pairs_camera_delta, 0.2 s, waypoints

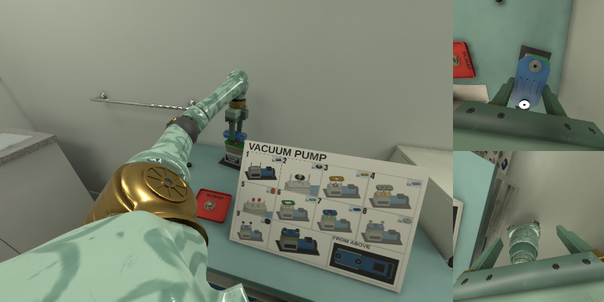R 399 327 105, 0 84 55, 39 50 -77, 110. L 40 -74 735, -1 83 55, 50 -48 73, 56. Base. Head 67 33. Camera 1353, 0 -84 -55

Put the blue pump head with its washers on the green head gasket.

R: position x=+0 y=+0 z=+0 | L: position x=+6 y=-3 z=+8 rotation rx=+0.5 ry=-0.1 rz=+0.0 grip=-8 | base forward=+0 left=+0 turn_left=+0.0
